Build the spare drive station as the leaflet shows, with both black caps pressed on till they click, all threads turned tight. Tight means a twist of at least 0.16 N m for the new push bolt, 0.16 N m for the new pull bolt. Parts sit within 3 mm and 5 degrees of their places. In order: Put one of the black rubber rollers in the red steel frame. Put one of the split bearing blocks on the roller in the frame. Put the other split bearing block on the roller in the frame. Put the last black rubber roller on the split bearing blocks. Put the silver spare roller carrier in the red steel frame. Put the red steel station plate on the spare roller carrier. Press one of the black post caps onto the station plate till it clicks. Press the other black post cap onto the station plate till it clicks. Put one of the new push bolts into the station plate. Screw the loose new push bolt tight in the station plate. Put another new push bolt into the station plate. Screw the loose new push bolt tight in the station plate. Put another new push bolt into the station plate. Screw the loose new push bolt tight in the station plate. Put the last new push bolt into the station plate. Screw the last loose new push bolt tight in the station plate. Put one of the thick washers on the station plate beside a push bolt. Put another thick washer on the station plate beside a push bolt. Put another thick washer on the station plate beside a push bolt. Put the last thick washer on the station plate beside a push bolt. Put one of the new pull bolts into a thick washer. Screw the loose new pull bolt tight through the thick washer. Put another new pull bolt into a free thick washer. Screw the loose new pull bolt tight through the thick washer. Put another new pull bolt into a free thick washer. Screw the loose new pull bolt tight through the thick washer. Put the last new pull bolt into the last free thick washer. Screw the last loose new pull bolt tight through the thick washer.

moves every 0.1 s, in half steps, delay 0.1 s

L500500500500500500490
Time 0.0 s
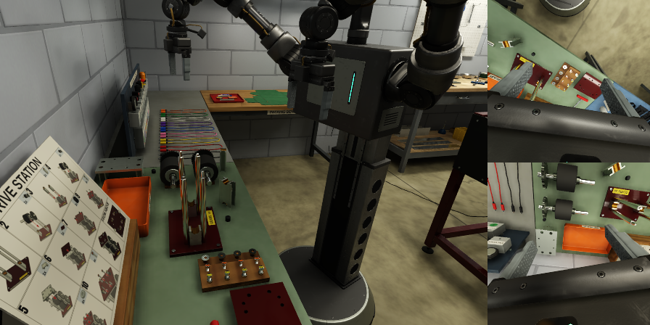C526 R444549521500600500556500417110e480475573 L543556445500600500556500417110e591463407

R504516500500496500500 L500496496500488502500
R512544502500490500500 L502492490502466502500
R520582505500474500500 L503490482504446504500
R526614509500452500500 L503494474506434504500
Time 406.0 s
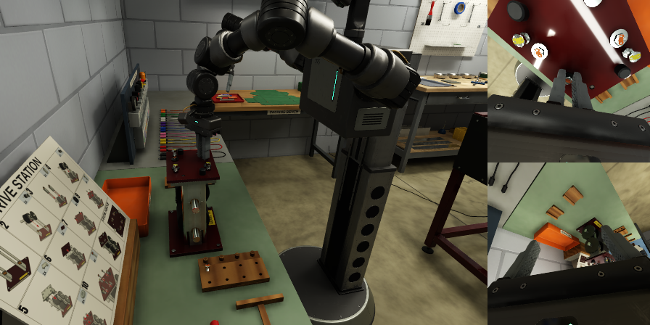C526 R472571573485588455595500469100e515518655 L472596456500600500432500573012e519499424

L502500500500508500500
L502500500500492500500
L502500500500450500500
L504500498500404500500
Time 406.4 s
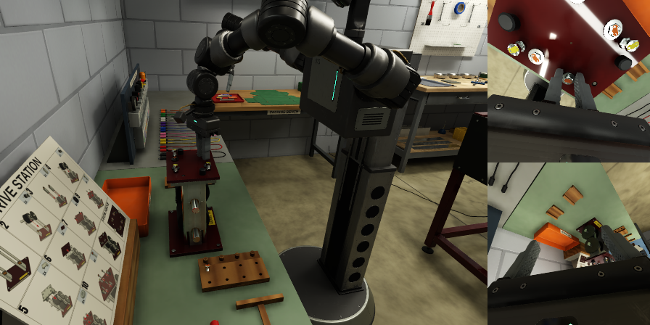C526 R472571573485588455595500469100e515518655 L472596456500600500437500578020e519498425

L504498496500376500500
L506500496500368500500e499524478
L506500498500366500500
L508500500500368500500
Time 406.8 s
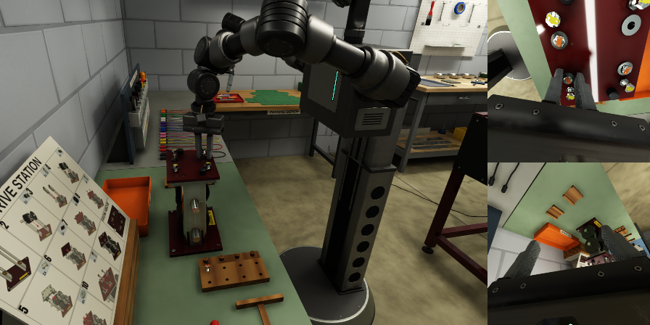C526 R472571573485588455595500469100e515518655 L473596456500600500400500507020e519503421

L506500502500368500500
L506500502500368500500e498512492
L504500504500366500500e500502498
L504498504500374500500e500496502
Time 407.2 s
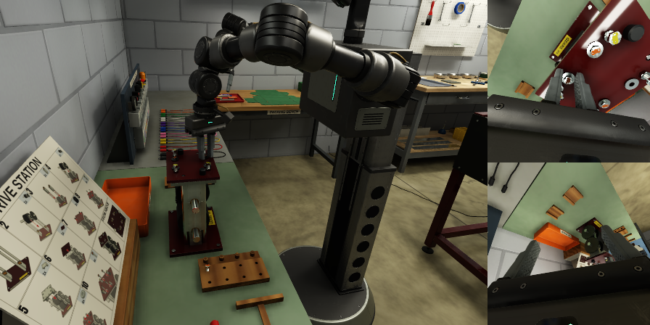C526 R472571573485588455595500469100e515518655 L474596456500600500430500429020e518508418

L504500506500416500500
L502500502500462500488
hold
hold
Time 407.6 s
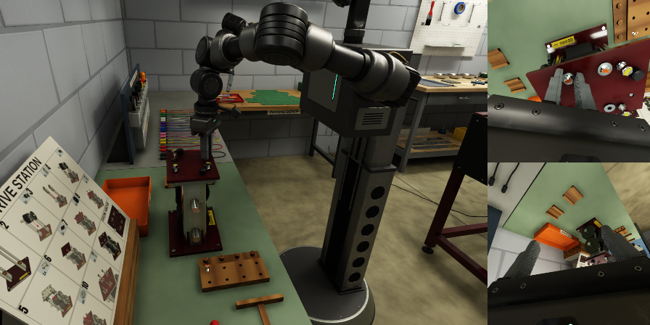C526 R472571573485588455595500469100e515518655 L475596457500600500471500404020e518507418

hold
L500500500500510500500
L498500498500550500500e502486508
L498500496500594500500
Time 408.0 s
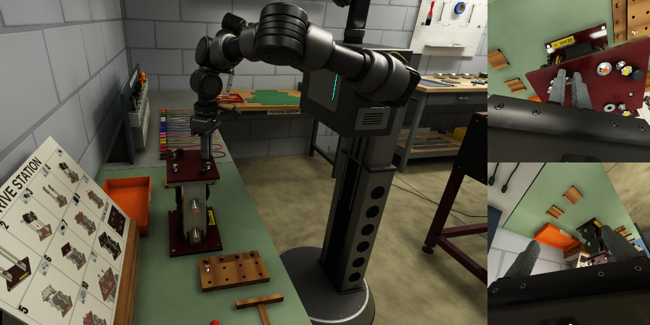C526 R472571573485588455595500469100e515518655 L475596457500600500468500405012e518507418

L496500496500622500500
L496500498500630500500e503474516
L494500498500632500500
L494500500500634500500
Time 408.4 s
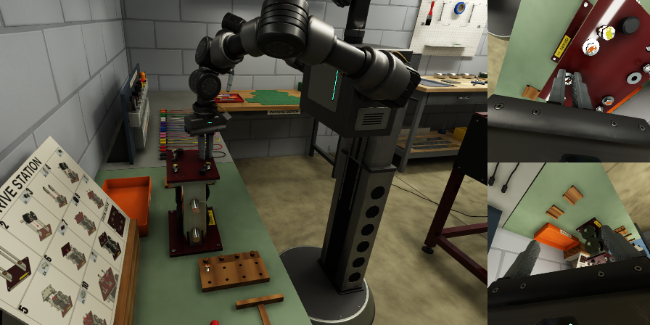C526 R472571573485588455595500469100e515518655 L474596456500600500411500455012e519503420

L494500502500634500500
L496500502500632500500
L496500504500632500500e500492510
L496500504500626500510e498502504
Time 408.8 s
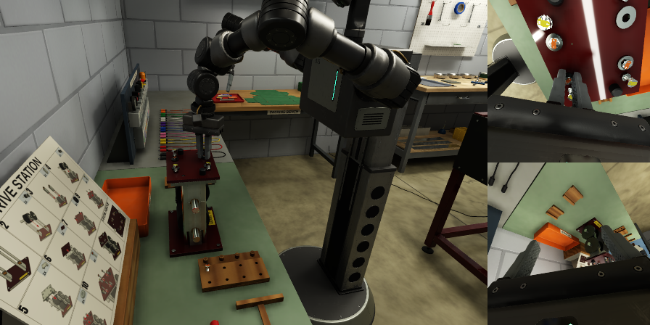C526 R472571573485588455595500469100e515518655 L473596456500600500408500539012e519499423

L498500504500586500508
L500500502500540500500
hold
L502500500500492500500
